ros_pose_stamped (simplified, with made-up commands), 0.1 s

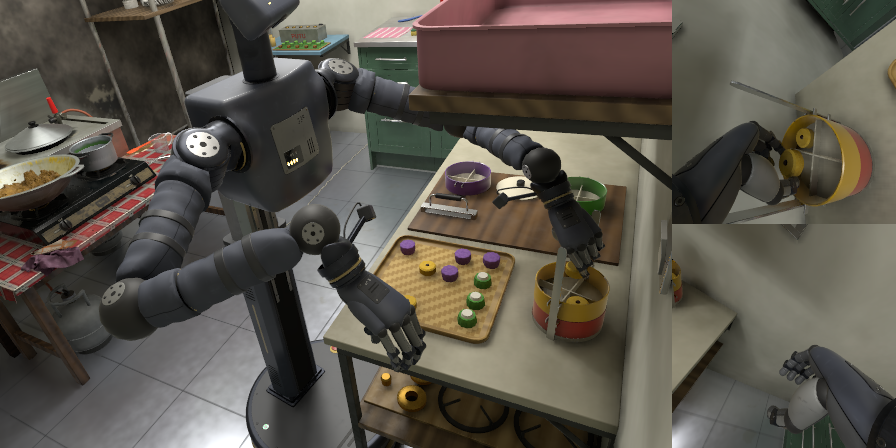R 539 -295 245, 0 0 -100, 100 0 0, 47, tips 15 16 124, 21 78 125, 4 79 125, -12 79 122, -28 81 109. L 701 158 135, 30 22 -93, -60 80 0, 19, tips 16 -23 124, 15 -72 125, 7 -43 69, -10 -41 61, -21 -40 55. Base. Camera 858 -731 833, -56 62 -55, 79 60 -14
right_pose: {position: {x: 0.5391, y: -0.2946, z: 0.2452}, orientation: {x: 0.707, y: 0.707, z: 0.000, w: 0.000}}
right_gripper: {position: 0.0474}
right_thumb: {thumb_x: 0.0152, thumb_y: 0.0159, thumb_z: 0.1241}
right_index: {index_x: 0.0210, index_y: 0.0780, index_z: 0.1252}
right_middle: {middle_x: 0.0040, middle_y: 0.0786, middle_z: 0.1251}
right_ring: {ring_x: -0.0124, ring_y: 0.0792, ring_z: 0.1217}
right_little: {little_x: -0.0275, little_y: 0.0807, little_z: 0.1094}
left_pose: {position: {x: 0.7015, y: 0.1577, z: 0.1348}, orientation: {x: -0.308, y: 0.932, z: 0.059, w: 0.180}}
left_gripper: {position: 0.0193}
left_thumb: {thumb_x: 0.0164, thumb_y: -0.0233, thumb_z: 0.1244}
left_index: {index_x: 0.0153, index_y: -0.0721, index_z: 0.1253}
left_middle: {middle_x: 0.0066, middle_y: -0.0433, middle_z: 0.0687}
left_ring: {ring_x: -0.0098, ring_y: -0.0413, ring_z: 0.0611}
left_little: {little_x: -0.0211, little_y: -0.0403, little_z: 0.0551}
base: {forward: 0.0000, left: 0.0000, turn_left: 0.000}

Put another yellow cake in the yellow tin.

right_pose: {position: {x: 0.5386, y: -0.2948, z: 0.2454}, orientation: {x: 0.707, y: 0.707, z: 0.000, w: 0.000}}
right_gripper: {position: 0.0477}
right_thumb: {thumb_x: 0.0153, thumb_y: 0.0156, thumb_z: 0.1241}
right_index: {index_x: 0.0210, index_y: 0.0781, index_z: 0.1252}
right_middle: {middle_x: 0.0041, middle_y: 0.0786, middle_z: 0.1249}
right_ring: {ring_x: -0.0125, ring_y: 0.0790, ring_z: 0.1217}
right_little: {little_x: -0.0275, little_y: 0.0806, little_z: 0.1094}
left_pose: {position: {x: 0.7277, y: 0.1611, z: 0.1338}, orientation: {x: -0.308, y: 0.932, z: 0.060, w: 0.183}}
left_gripper: {position: 0.0043}
left_thumb: {thumb_x: 0.0153, thumb_y: -0.0272, thumb_z: 0.1234}
left_index: {index_x: 0.0154, index_y: -0.0679, index_z: 0.1246}
left_middle: {middle_x: 0.0066, middle_y: -0.0433, middle_z: 0.0691}
left_ring: {ring_x: -0.0099, ring_y: -0.0410, ring_z: 0.0612}
left_little: {little_x: -0.0208, little_y: -0.0397, little_z: 0.0553}
